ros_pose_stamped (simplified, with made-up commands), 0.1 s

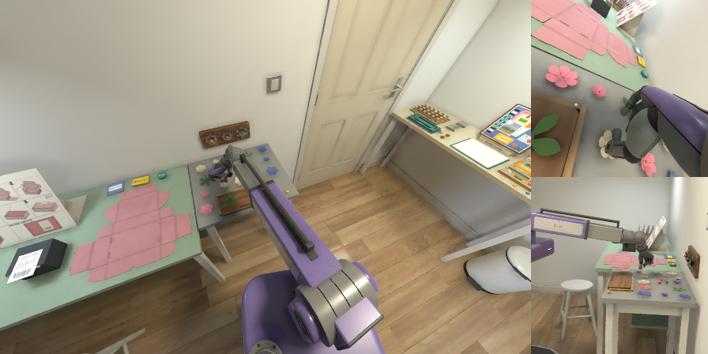R 658 322 51, 0 -1 -100, 19 98 -1, 11, tips 18 27 104, 17 69 105, 6 37 87, -9 31 78, -18 32 70. Base. Camera 32 160 816, 63 -10 -77, -15 -99 0
pose: {position: {x: 0.6583, y: 0.3216, z: 0.0506}, orientation: {x: -0.097, y: -0.995, z: 0.004, w: 0.001}}
gripper: {position: 0.0112}
thumb: {thumb_x: 0.0177, thumb_y: 0.0266, thumb_z: 0.1038}
index: {index_x: 0.0174, index_y: 0.0690, index_z: 0.1049}
middle: {middle_x: 0.0064, middle_y: 0.0367, middle_z: 0.0870}
ring: {ring_x: -0.0086, ring_y: 0.0310, ring_z: 0.0779}
little: {little_x: -0.0184, little_y: 0.0324, little_z: 0.0701}
base: {forward: 0.0000, left: 0.0000, turn_left: 0.000}

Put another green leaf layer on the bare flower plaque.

pose: {position: {x: 0.6979, y: 0.3587, z: 0.0481}, orientation: {x: -0.085, y: -0.996, z: 0.000, w: -0.001}}
thumb: {thumb_x: 0.0176, thumb_y: 0.0272, thumb_z: 0.1038}
index: {index_x: 0.0171, index_y: 0.0686, index_z: 0.1048}
middle: {middle_x: 0.0063, middle_y: 0.0367, middle_z: 0.0867}
ring: {ring_x: -0.0086, ring_y: 0.0309, ring_z: 0.0774}
little: {little_x: -0.0179, little_y: 0.0328, little_z: 0.0706}
base: {forward: -0.0002, left: -0.0002, turn_left: 0.000}
